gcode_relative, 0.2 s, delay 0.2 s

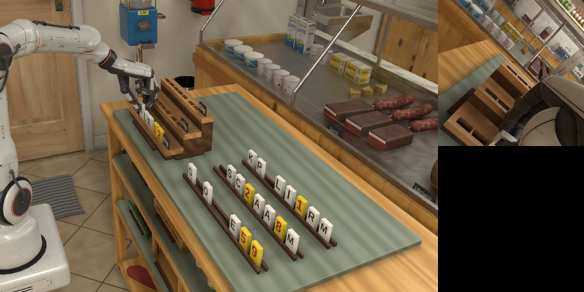R 533 328 101, 17 -10 -98, 98 8 16, 7, tips 21 52 177, 33 80 178, 9 79 178, -14 61 80, -31 59 72. Base. Camera 86 -1033 784, 42 75 -51, 89 -45 6

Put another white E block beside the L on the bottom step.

G91 G1 X0.0 Y-0.4 Z-0.5 A0.9 B0.0 C-0.1 S0.0
